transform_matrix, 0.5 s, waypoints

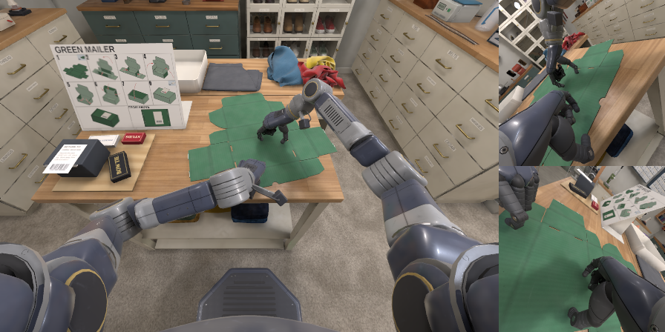R 610 -87 14, 0 0 -100, 18 98 0, 44, tips 15 6 120, 15 86 121, 6 44 75, -10 40 66, -21 39 60. L 411 -23 19, 10 -4 -99, -93 36 -11, 29, tips 16 -16 107, 16 -77 108, 6 -43 74, -10 -40 66, -21 -39 60. Base. Head 0 54. Camera 104 0 542, 59 0 -81, 0 -100 0
right matrix: -0.984 0.177 0.003 0.610 0.177 0.984 -0.001 -0.087 -0.003 0.000 -1.000 0.014; gripper: 0.044; thumb: 0.015 0.006 0.120; index: 0.015 0.086 0.121; middle: 0.006 0.044 0.075; ring: -0.010 0.040 0.066; little: -0.021 0.039 0.060
left matrix: -0.360 -0.927 0.103 0.411 -0.933 0.358 -0.037 -0.023 -0.003 -0.109 -0.994 0.019; gripper: 0.029; thumb: 0.016 -0.016 0.107; index: 0.016 -0.077 0.108; middle: 0.006 -0.043 0.074; ring: -0.010 -0.040 0.066; little: -0.021 -0.039 0.060
base: 0.000 0.000 0.000
head: 0.001 0.944

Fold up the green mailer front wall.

right matrix: -0.983 0.183 -0.003 0.610 0.183 0.983 0.001 -0.087 0.003 0.000 -1.000 0.002; index: 0.014 0.088 0.121; middle: 0.006 0.043 0.074
left matrix: -0.364 -0.926 0.099 0.415 -0.932 0.362 -0.038 -0.025 -0.001 -0.106 -0.994 -0.001; thumb: 0.016 -0.016 0.108; middle: 0.006 -0.043 0.075; ring: -0.009 -0.040 0.066
head: -0.001 0.943
